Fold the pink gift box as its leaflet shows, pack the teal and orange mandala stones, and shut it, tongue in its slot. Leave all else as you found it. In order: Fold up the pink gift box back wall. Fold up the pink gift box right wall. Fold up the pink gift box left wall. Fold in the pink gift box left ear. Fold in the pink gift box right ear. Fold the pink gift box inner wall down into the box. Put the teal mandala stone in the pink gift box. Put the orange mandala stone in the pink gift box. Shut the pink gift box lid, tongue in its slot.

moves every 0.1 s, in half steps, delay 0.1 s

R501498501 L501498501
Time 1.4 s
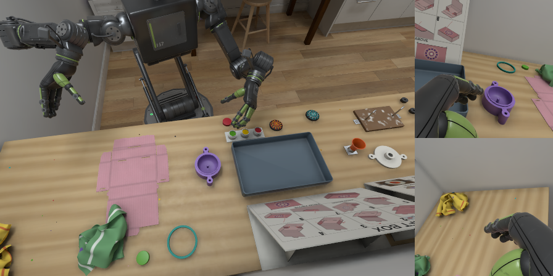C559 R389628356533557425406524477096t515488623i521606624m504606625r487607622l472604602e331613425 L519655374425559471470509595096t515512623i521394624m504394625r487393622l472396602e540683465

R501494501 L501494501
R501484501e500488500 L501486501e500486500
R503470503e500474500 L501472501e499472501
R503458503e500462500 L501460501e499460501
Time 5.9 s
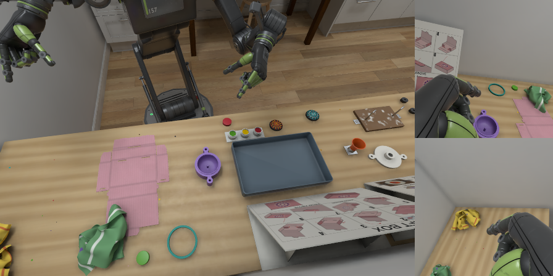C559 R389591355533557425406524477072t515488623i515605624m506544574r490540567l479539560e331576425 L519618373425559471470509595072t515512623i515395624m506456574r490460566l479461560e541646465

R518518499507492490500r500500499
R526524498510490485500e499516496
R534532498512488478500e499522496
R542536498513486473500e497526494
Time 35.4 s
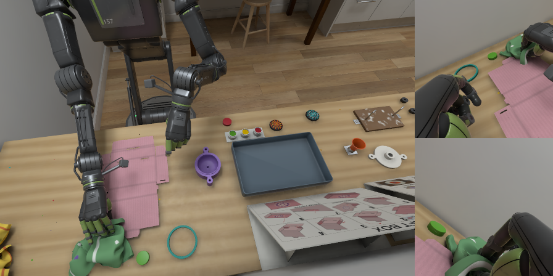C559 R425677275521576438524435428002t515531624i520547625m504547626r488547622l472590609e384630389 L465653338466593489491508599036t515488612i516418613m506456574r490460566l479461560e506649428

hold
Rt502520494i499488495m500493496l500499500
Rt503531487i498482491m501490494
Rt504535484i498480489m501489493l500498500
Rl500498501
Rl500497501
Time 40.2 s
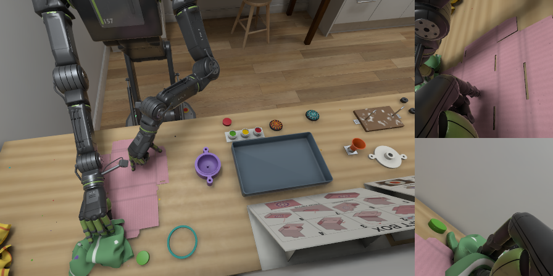C559 R424678276521576438524435428001t516533623i521549625m505548626r488547622l472588610e383628387 L440683338516597481576500565073t514513623i515394624m506456574r490460566l479461560e498648421

L505514514t503498501i503497499
L505514520
L506516524t504498501
L506514527t506499501
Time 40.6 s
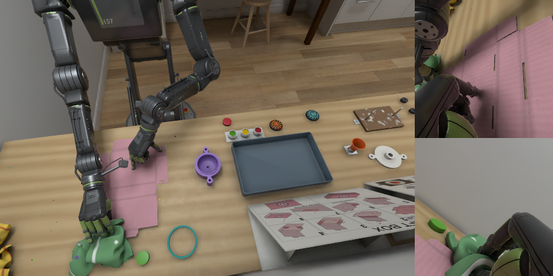C559 R424678275521576438524435428001t516533623i521549625m505548626r488547622l472588610e383628387 L440683340516597481576500565071t512511623i515393623m506456574r490460566l479461560e498648421

L506514530t507500500i502499500
L508514531t508500500i502500500
L508514534t508501500
L506514536t509502500i502502501
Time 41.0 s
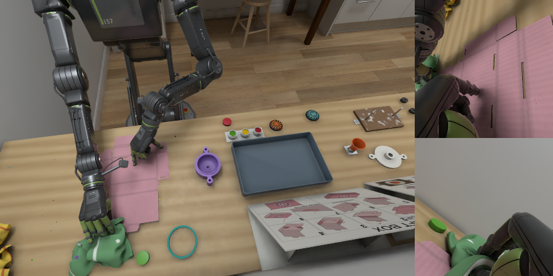C559 R424678275521576438524435428001t516533623i521549625m505548626r488547622l472588610e383628387 L442683344516597480576500565070t512509623i515391622m506456574r490460566l479461560e501649424

L507514537t510504499i502503501
L509514538t512505499i502504502
L507514537t511505499i501505502
L505514528i501506502
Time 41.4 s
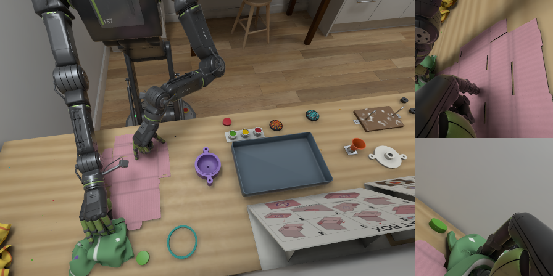C559 R425678276521576438524435428001t516533623i521549625m505547626r488547622l472588610e383629387 L443683350516597480576500564072t513511623i516391622m506456574r490460566l479461560e504651428

L504514516t512504499i501506502
Li501507503
Li502508504
Lt506500500i502509503
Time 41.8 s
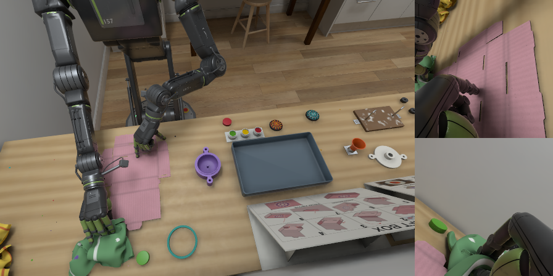C559 R425678276521576438524435428001t516533623i521549625m505547626r488547622l472588610e383628387 L443684352516597480576501565076t518514622i515391622m506456574r490460566l479461560e505651430

Lt505499500i502509503
L497510503507498496500t504498501i502508503
R500496503 L493506498509496492500i502507503
R505498509499498499500 L496506507509498492500t502497501
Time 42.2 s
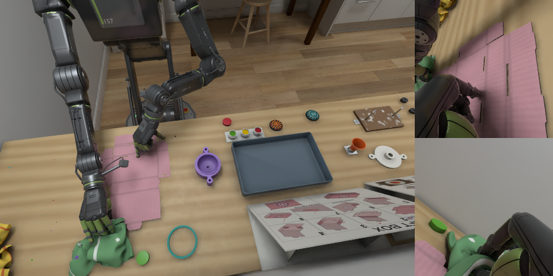C559 R425678276521576438524435428001t516533623i521549625m505547626r488547622l472588610e383628387 L442683352516597482576499565073t522515622i515396624m506456574r490460566l479461560e504651429

R507500519 L504510521t495498501
R503500530500500500500 L508510534t493499500i503505502
R500498535 L507508543
R503496538 L507508545504500496500i504507503
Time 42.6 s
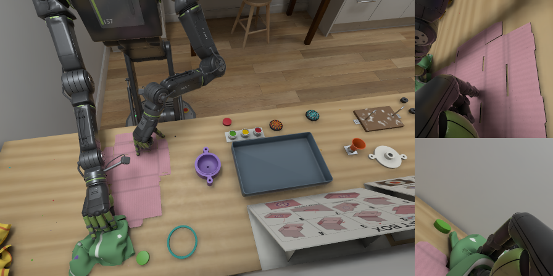C559 R426678280521576438524435428001t516533623i521549625m505548626r488547622l472588610e382639394 L442683355518597483575497566072t517512623i514393623m506456574r490460566l479461560e504651430

R505496540 L507508548
R505498537 L509508547
R505498534 L507508543
R504498524 L506508530i504507503
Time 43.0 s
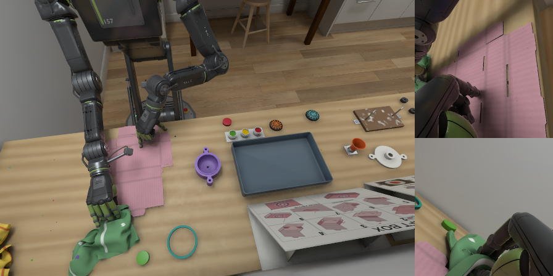C559 R427678288521576438524434428001t516533623i521549625m505548626r488547622l472588610e382649403 L444683364518597483575497566072t516512623i514394623m506456574r490460566l479461560e508653435

hold
hold
hold
hold
L501510507i504507503
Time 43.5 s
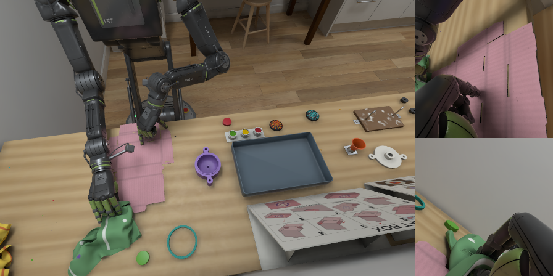C559 R427678290521576438524434428001t516533623i521549625m505547626r488547622l472588610e382652406 L444683366518597483575497566072t516512623i515394624m506456574r490460566l479461560e509653437

hold
R500496500
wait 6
Li505507503
hold
hold
L504514504
R499498499 L506520503
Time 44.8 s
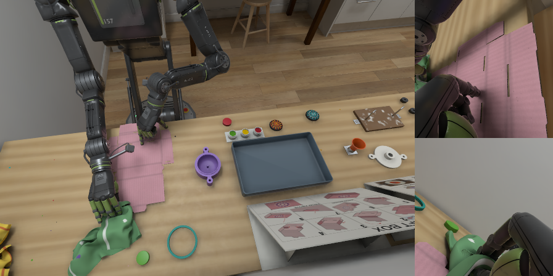C559 R427678290521576438524434428001t516533623i521549625m505547626r488547622l472588610e383652406 L444683366518597483575498566072t516512623i515394624m506456574r490460566l479461560e509653437

R497498494e490494490 L506520503
R496498490e489492486
R495498489e492490486 Li503507502
R493498484e493488484
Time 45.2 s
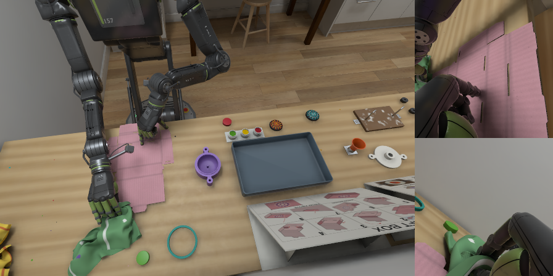C559 R427678289522576438524435428001t516532623i521549625m505547626r488547622l472588610e381651405 L444683366517597482576499565072t516512623i516394624m506456574r490460566l479461560e510653438

R492496483499500501500 Li503508503
R491496481 Li504511504
R492494480 Li505513505
R492492477 Lt499500500i505515505
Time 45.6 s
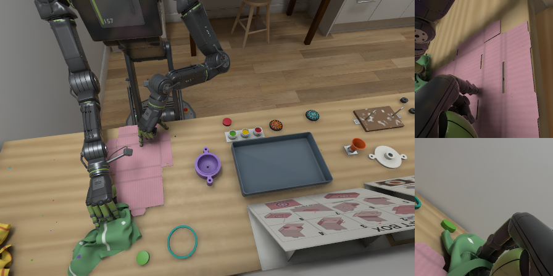C559 R426678286521576438525435428001t516532623i521549625m505547626r488547622l472588610e381649402 L444684365517597482575499566075t516512623i514389621m506456574r490460566l479461560e510653438

R492494477 Li505516506
R491494476 Li505517506
R489492474 Li505517506
R489492471 Li505517505
